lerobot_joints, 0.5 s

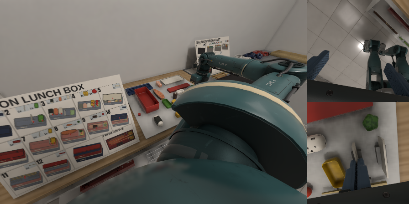R joints 86 115 -94 86 -88 82 -3, 190 -684 46, 1 -1 -100, -44 -90 0, 2. L joints 123 85 -90 132 -64 112 -128, 273 330 223, 0 0 -100, 0 -100 0, 110. Torso joints 360. Base. Head -53 42. Camera 80 -67 445, 45 -59 -67, -80 -60 0
{"right_j1.pos": 86.5, "right_j2.pos": 114.8, "right_j3.pos": -94.1, "right_j4.pos": 85.5, "right_j5.pos": -87.9, "right_j6.pos": 82.1, "right_j7.pos": -3.3, "right_grip.pos": 2, "left_j1.pos": 123.1, "left_j2.pos": 85.0, "left_j3.pos": -89.8, "left_j4.pos": 132.0, "left_j5.pos": -64.4, "left_j6.pos": 112.0, "left_j7.pos": -128.0, "left_grip.pos": 100, "t1.pos": 360.3, "forward.pos": 0.0, "left.pos": 0.0, "turn_left.pos": 0.0, "pan.pos": -53.1, "tilt.pos": 42.0}

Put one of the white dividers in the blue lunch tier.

{"right_j1.pos": 87.5, "right_j2.pos": 113.2, "right_j3.pos": -83.4, "right_j4.pos": 91.1, "right_j5.pos": -88.8, "right_j6.pos": 93.3, "right_j7.pos": -2.0, "right_grip.pos": 0, "left_j1.pos": 123.1, "left_j2.pos": 85.0, "left_j3.pos": -89.9, "left_j4.pos": 132.0, "left_j5.pos": -64.4, "left_j6.pos": 111.9, "left_j7.pos": -127.9, "left_grip.pos": 100, "t1.pos": 360.4, "forward.pos": 0.0, "left.pos": 0.0, "turn_left.pos": 0.0, "pan.pos": -53.1, "tilt.pos": 42.0}
